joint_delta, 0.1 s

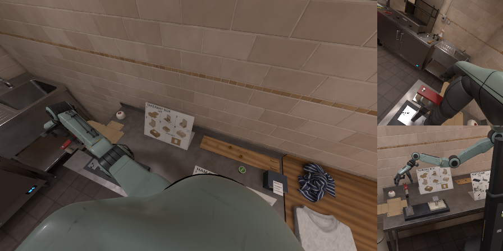R joints -79 55 54 18 -70 -15, 157 810 356, -12 6 -99, -10 99 7, 115, tips 20 -12 148, 30 124 150, 9 124 150, -13 49 79. Torso joints 839. Base. Head 24 53. Camera 98 30 961, 55 24 -80, 41 -91 0

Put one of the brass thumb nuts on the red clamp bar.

R512483538499482491490t500507501i500493500m500491500r500500499 B500500500
